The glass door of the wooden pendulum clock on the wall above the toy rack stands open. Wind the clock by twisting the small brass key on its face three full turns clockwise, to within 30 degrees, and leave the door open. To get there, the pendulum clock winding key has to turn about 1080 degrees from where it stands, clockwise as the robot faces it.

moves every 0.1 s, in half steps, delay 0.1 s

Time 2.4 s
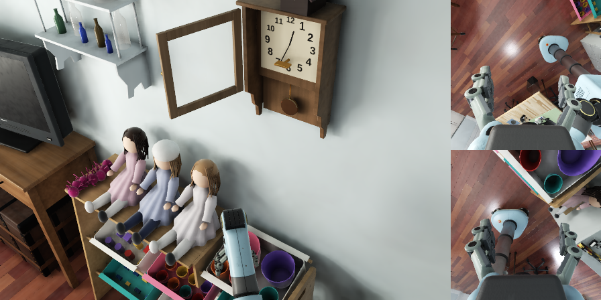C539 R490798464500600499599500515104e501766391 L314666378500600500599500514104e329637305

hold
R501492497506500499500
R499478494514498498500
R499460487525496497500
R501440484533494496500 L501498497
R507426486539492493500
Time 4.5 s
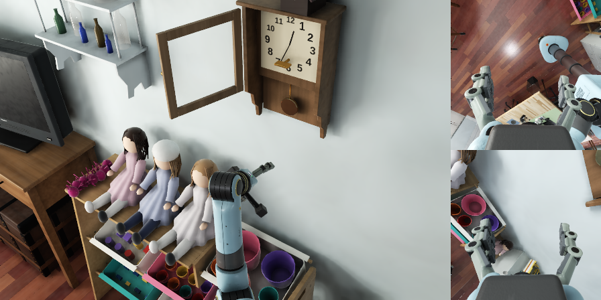C539 R509711484539557572567429520104e489749407 L314666378500600500599500514104e329637305

R524386537510498465500
R522386538510498465500
R519386537512498464500
R517384536512498464500
R514384535512498464500
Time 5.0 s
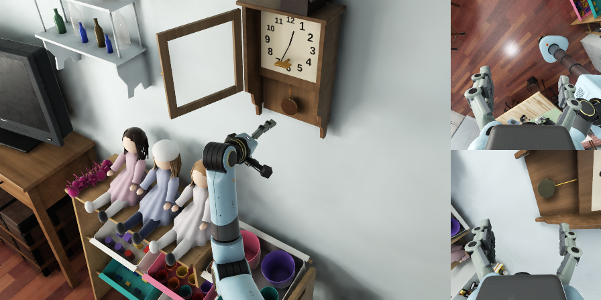C539 R514686493552539576545412515104e488736415 L314666378500600500599500514104e329637305

R512384536512498464500
R509384538514496465500
R507384539516496464500
R505394535515498466500
R503410530513500470500
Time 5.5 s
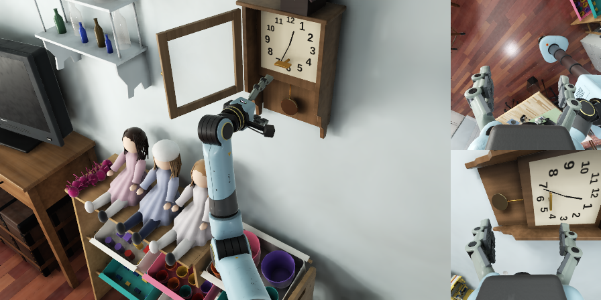C539 R516654504559511580512401505104e489718423 L314666378500600500599500514104e329637305

R502432523510500478500
R501452517506498484500
R501472511505498491500
R500488504
R500498500502500499500
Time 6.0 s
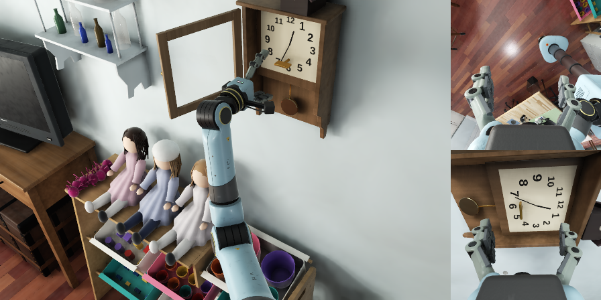C539 R516643508559500581500400500104e489712425 L314666378500600500599500514104e329637305

hold
hold
R514502516500500500460
R529508535500500500460
R541514551500502500460
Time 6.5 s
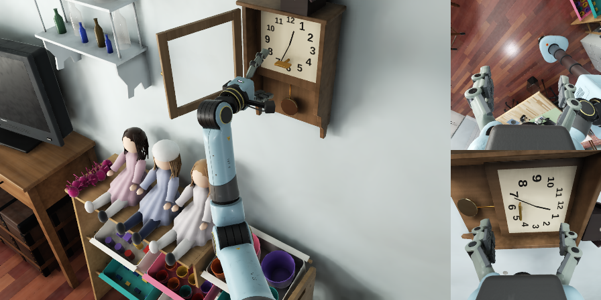C539 R519643511560500580500400500097e492712425 L314666378500600500599500514104e329637305

R545520559499502503464
R540516552
R533506542 L499500498
R522502529
R516498521500498500460
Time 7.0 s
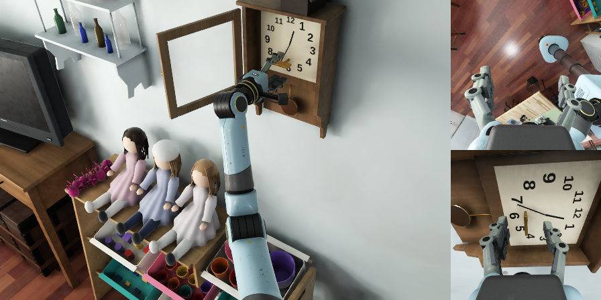C539 R528647523561501580501400500061e499707427 L314666378500600500599500514104e329637305

R510498513500498500460
R508498507500500500460
R503500503500500500460
R502500499500500500470
hold
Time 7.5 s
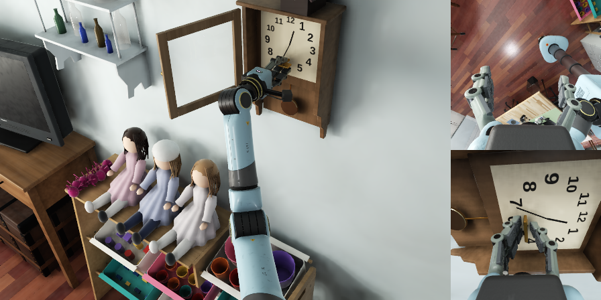C539 R529646525560501580500400501007e501706427 L314666378500600500599500514104e329637305

hold
R500498500528500538500
R500498500557500575500
R500498500572500594500
R500498500573500596500
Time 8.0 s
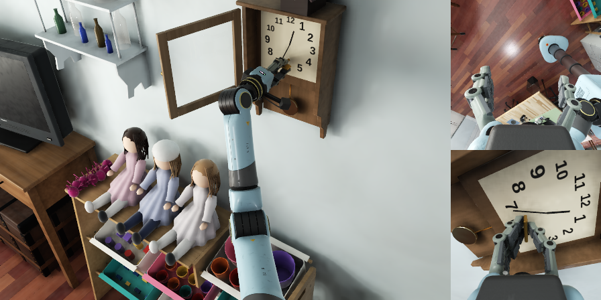C539 R529646525560501580531408477007e501706427 L314666378500600500599500514104e329637305

R500498500574500598500
R500498500574500598500
R500498500574500598500
R500498500574500598500
R500498500576500597500
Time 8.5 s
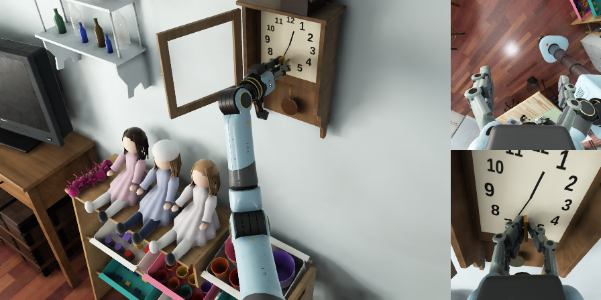C539 R529647525560501580579487441007e501706427 L314666378500600500599500514104e329637305

R500498500575500595500
R500498500575500595500
R500498500575500595500
R500498500576500597500
R500498500572500594500
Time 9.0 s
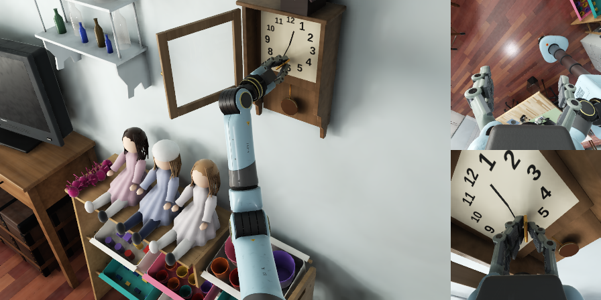C539 R529646525560501580549579463007e501706427 L314666378500600500599500514104e329637305

R500498500561502580500
R500498500546502560540
R500498500527502534540
R500500500512502512540
R500502500503500501540
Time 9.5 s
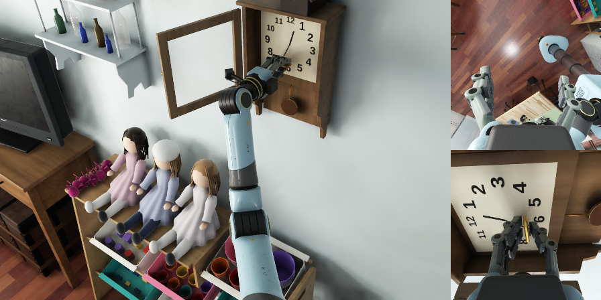C539 R529646525560500580500600500026e501706427 L314666378500600500599500514104e329637305

R502500499500500500536
hold
hold
hold
R500500500495500494500
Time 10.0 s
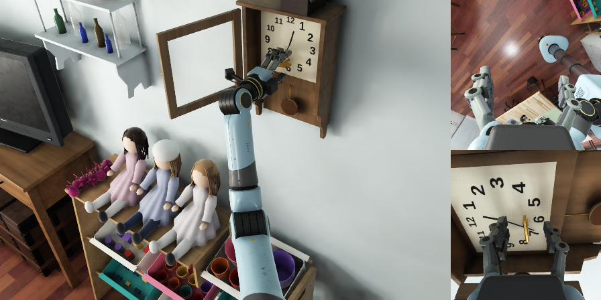C539 R529646525560500580500600500062e501706427 L314666378500600500599500514104e329637305

R500500500472500462500
R499500498447500428500
R501498497431500408500
R501498497428500406500
R502498499427500404500
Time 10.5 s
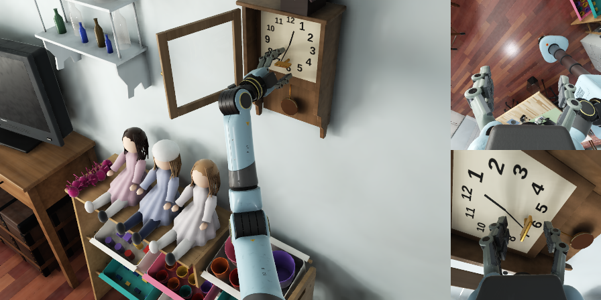C539 R529646525560501580552576460062e501706427 L314666378500600500599500514104e329637305

R500500500429500403500
R500500500429500403500
R500500500429500405500
R501498497428500406500
R501498497427500404500
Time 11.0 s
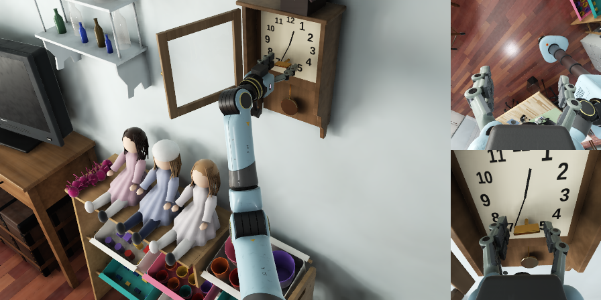C539 R529647526560500580580492441062e501706427 L314666378500600500599500514104e329637305

R501498497429500403500
R500500500429500403500
R500500500429500403500
R500500500430502407460
R501498497442502423460
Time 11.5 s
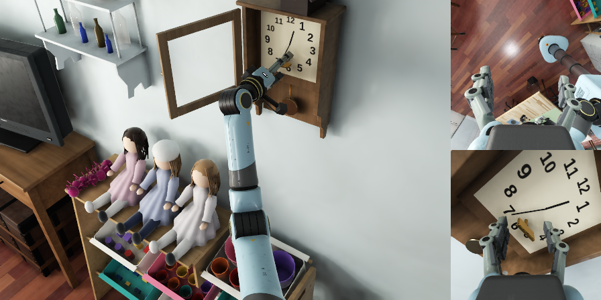C539 R529646525560500580534409475062e501706427 L314666378500600500599500514104e329637305

R501498497456500443460
R501498497476500467460
R502500499490500487460
R500500500499500498472
R500498500505500506500
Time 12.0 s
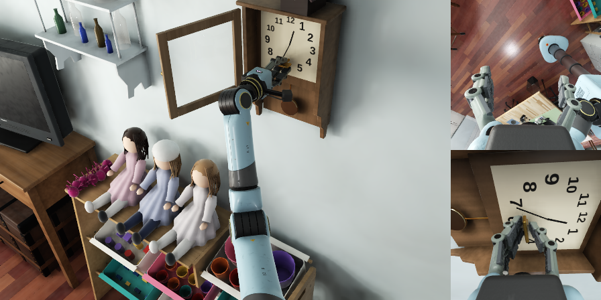C539 R529646525560501580500400501007e501706427 L314666378500600500599500514104e329637305

R500498500528500538500
R500498500556500573500
R500498500570500593500
R500500500573500596500
R500500500574500598500
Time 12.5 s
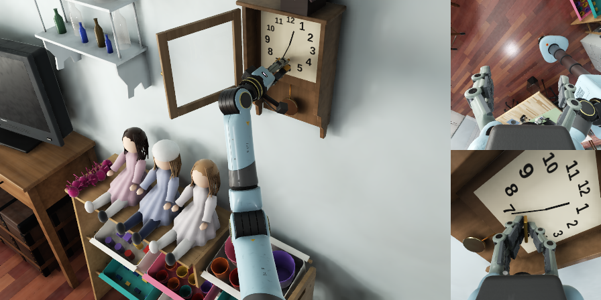C539 R529646525560501580552424461007e501705427 L314666378500600500599500514104e329637305

R500500500574500598500
R500500500574498598500
R500500500573500596500
R500500500573500596500
R500500500574500598500
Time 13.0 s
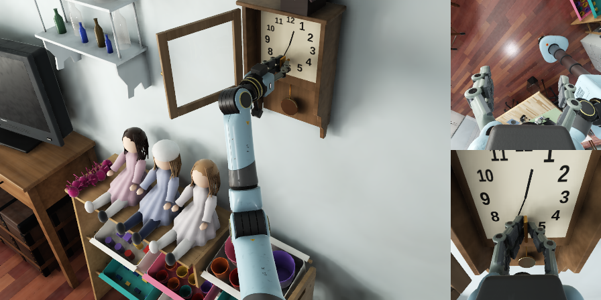C539 R529646525560501580579507440007e501705427 L314666378500600500599500514104e329637305

R500500500576500597500
R500500500576500597500
R500500500575500595500
R498500501572500594500
R498500501561500580500
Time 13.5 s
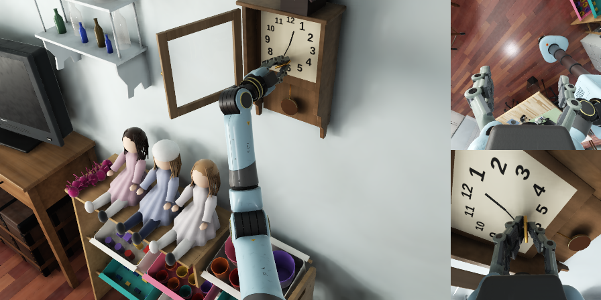C539 R530646525560501580535590474007e501706427 L314666378500600500599500514104e329637305

R498500501546500560540
R498500501526500532540
R500500500510502513540
R501498497501502502540
R501498497500500500529
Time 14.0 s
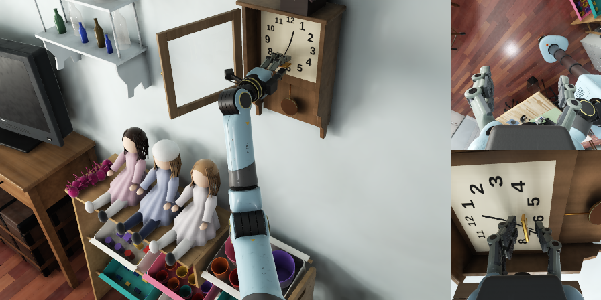C539 R529647526560501580500600500047e501706427 L314666378500600500599500514104e329637305

R501498497
hold
hold
R502500499495500494500
R502498499472500462500
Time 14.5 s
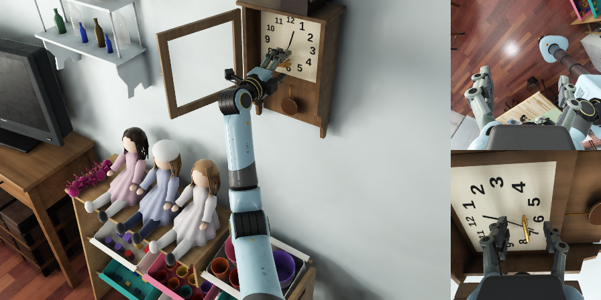C539 R529647525560500580501600499062e501706427 L314666378500600500599500514104e329637305

R502498499448500430500
R499498498432500410500
R499500498429500405500
R499500498429500403500
R502500499427500404500
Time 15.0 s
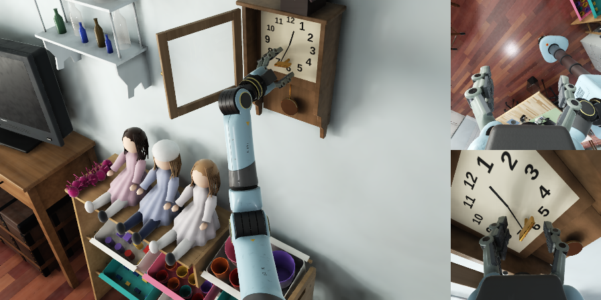C539 R529646525560500580558569456062e501706427 L314666378500600500599500514104e329637305

R502498499427502404500
R502498499427500404500
R500500500429500403500
R500498500429500403500
R499500498429500403500
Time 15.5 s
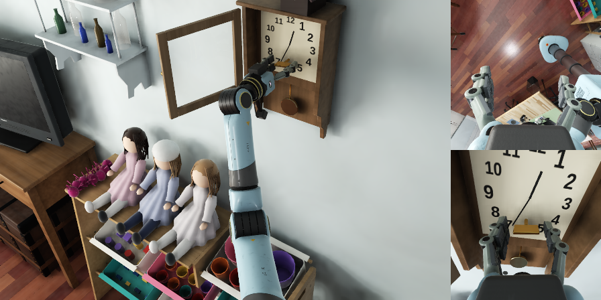C539 R529647526560500580574461445062e501706427 L314666378500600500599500514104e329637305

R501498497428500406500
R501500497428500406500
R502498499430500407460
R500500500442500421460
R500500500457500441460
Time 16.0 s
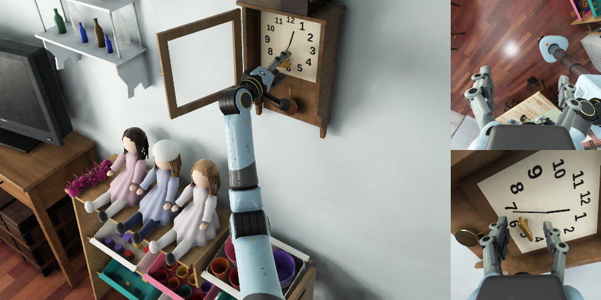C539 R529646525560501580515402490054e501706427 L314666378500600500599500514104e329637305

R499498498476500467460
R501498497492500488460
hold
R502500499500500500500
hold
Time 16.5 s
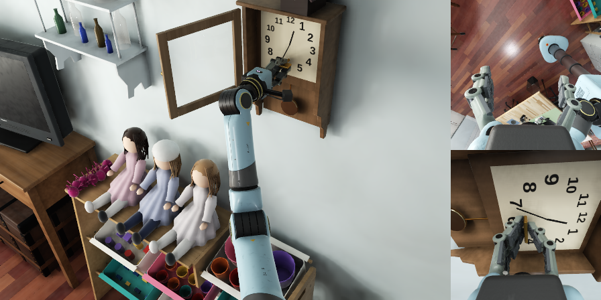C539 R529646525560500580500400500007e501706427 L314666378500600500599500514104e329637305

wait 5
R501498497
hold
hold
R501498497528500538500
R501498497557500575500
R501498497571500595500
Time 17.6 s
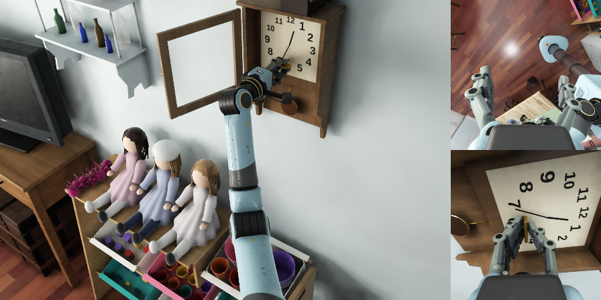C539 R529646525560500580524404483007e501706427 L314666378500600500599500514104e329637305

R501498497571500597500
R501498497574500598500
R501498497574500598500
R501500497574500598500
R501500497574500598500
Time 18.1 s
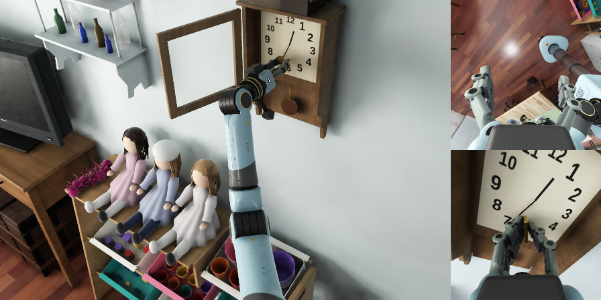C539 R529646525560500580578477442007e501706427 L314666378500600500599500514104e329637305

R501500497574500598500
R501500497573500596500
R499500498573500596500
R499500498574500598500
R499500498574500598500
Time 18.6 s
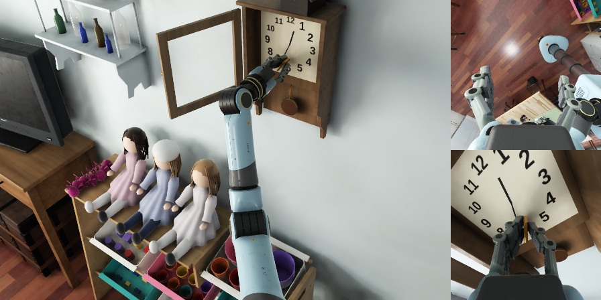C539 R530646525560501580555572458007e501706427 L314666378500600500599500514104e329637305

R499500498572500594500
R499498498561500580500
R499498498546500560540
R499498498527500534540
R500498500510500513540
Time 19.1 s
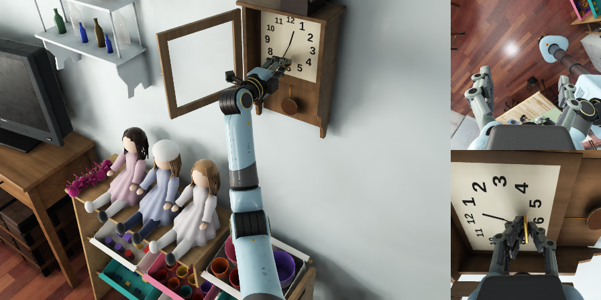C539 R530646525560501580502600498011e501706427 L314666378500600500599500514104e329637305

R500500500501500502540
R502500499500502500533
hold
hold
hold
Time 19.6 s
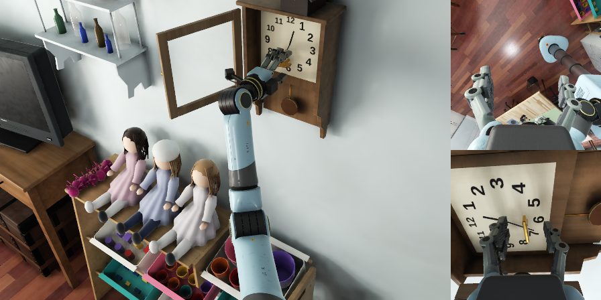C539 R529646525560500580500600500062e501706427 L314666378500600500599500514104e329637305

R499498498495500494500
R500498500472500462500
R502498499447500428500
R502500499431500408500
R501500497428500406500
R499498498428500406500
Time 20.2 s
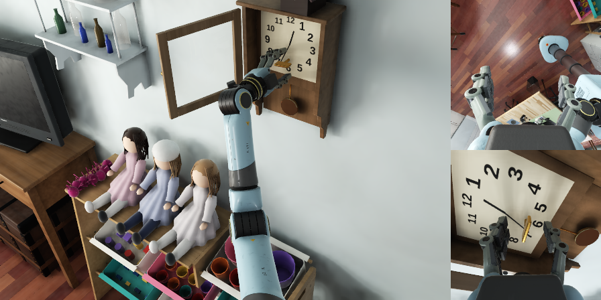C539 R529646525560500580546582465062e501706427 L314666378500600500599500514104e329637305

R499498498427500404500
R502498499429500403500
R502500499429500403500
R502500499428500406500
R500500500427500404500
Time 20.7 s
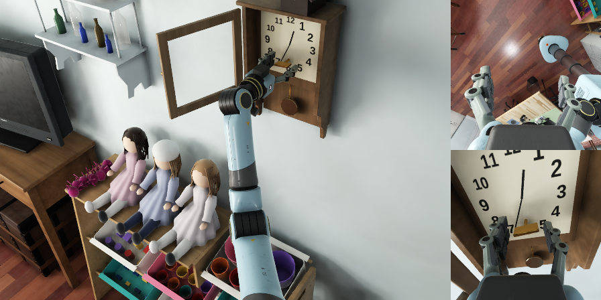C539 R529646525560500580580502440062e501706427 L314666378500600500599500514104e329637305

R499498498427500404500
R499498498429500403500
R501498497429500405500
R502500499430500407460
R502500499442500421460
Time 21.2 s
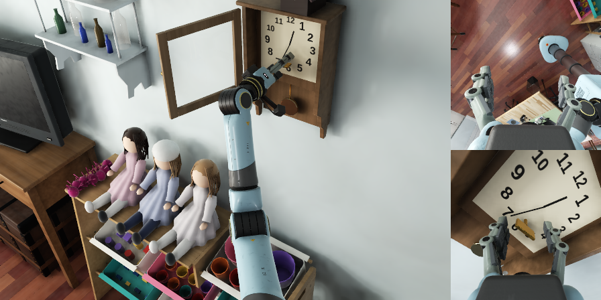C539 R529646525560500580535410475062e501706427 L314666378500600500599500514104e329637305

R500500500455500441460
R500500500477500469460
R499498498492500488463
R501498497499500498500
R501496497505500506500
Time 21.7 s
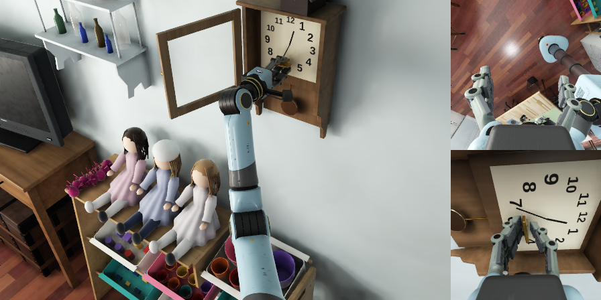C539 R529647525560500580500400500008e501706427 L314666378500600500599500514104e329637305

R501498497528500538500
R501498497555500571500
R501498497570500593500
R501498497574500598500
R501498497574500598500
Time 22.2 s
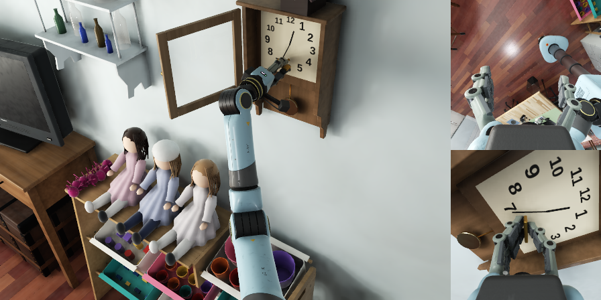C539 R529646525560500580538412472007e501706427 L314666378500600500599500514104e329637305

R501498497574500598500
R501498497574500598500
R501498497574500598500
R501498497573500596500
R501498497573500596500
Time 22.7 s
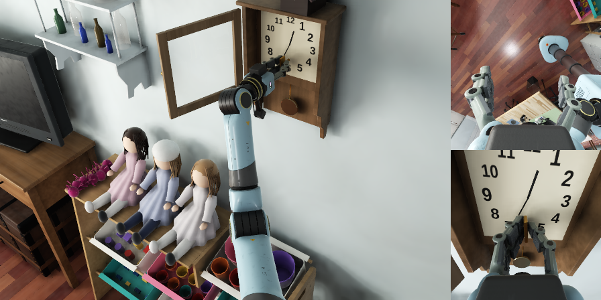C539 R529646525560501580580508440007e501706427 L314666378500600500599500514104e329637305

R499498498574500598500
R499498498574500598500
R499498498574500598500
R499498498572500594500
R499498498561500580500
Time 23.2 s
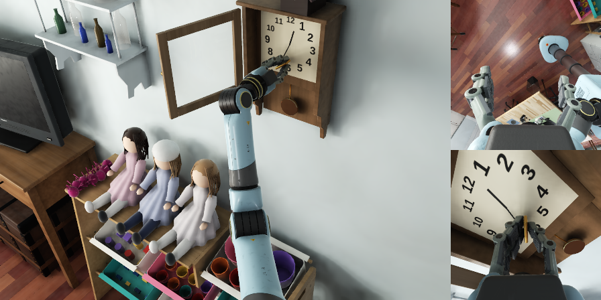C539 R530646525560501580534590473007e501705427 L314666378500600500599500514104e329637305

R499498498547500558540
R499498498526500532540
R499498498510500513540
R500500500502500504540
R502500499500502500534
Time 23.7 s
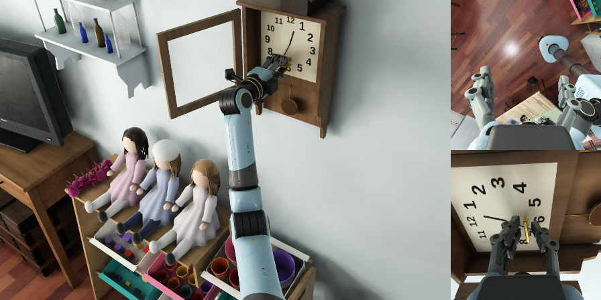C539 R529646525560500580500600500034e501706427 L314666378500600500599500514104e329637305

R502500499
R502500499500500500500
hold
R501500497495500494500
R499500498472500462500
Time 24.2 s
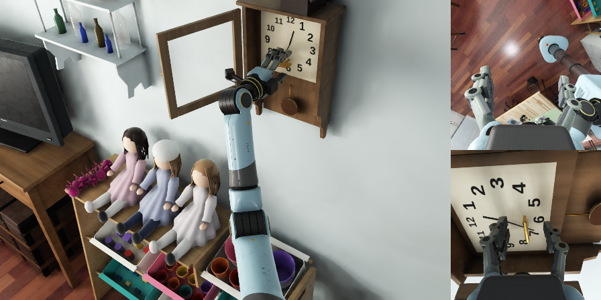C539 R530646525560501580500600500062e501706427 L314666378500600500599500514104e329637305

R500498500447500428500
R500498500431500408500
R502498499429500405500
R501500497429500405500
R501500497427500404500
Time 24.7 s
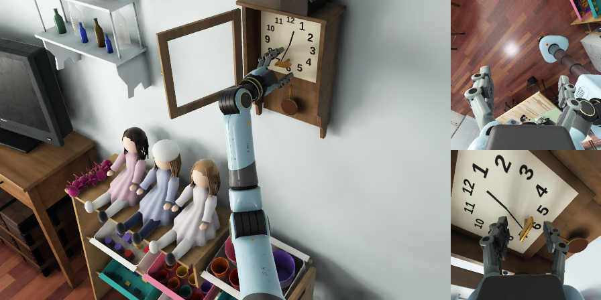C539 R529646525560500580558568456061e501706427 L314666378500600500599500514104e329637305

R500500500427500404500
R500498500427500404500
R500498500429500405500
R501498497429500405500
R501500497429500403500
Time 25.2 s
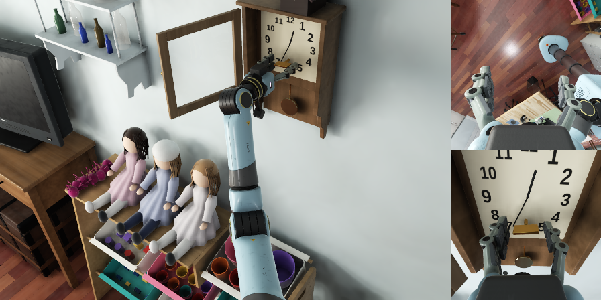C539 R529646525560500580577471443061e501706427 L314666378500600500599500514104e329637305

R502500499429500403500
R500500500427500404500
R500500500430502407460
R499498498442500421460
R499498498458500442460
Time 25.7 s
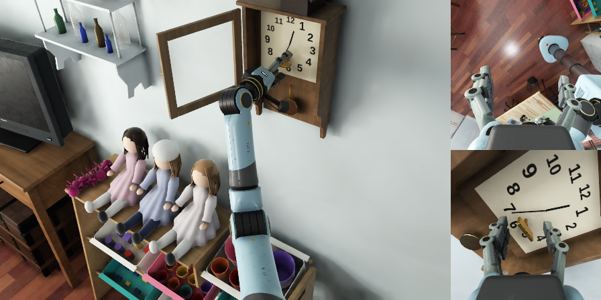C539 R529646525560500580527406480059e501706427 L314666378500600500599500514104e329637305

R501498497477500469460
R502500499490500487464
hold
hold
hold
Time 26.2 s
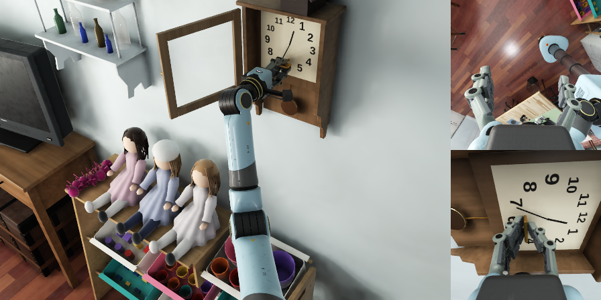C539 R529646525560501580500400501007e501706427 L314666378500600500599500514104e329637305

hold
hold
R502498499529500539500
R502498499557500575500
R502498499573500596500
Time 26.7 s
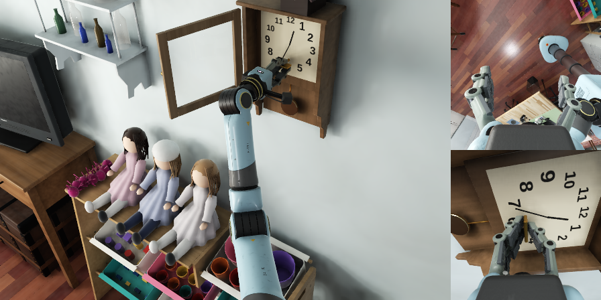C539 R529646525560501580524404483007e501706427 L314666378500600500599500514104e329637305

R502498499573500596500
R502498499574500598500
R502498499574500598500
R502498499574500598500
R502498499573500596500
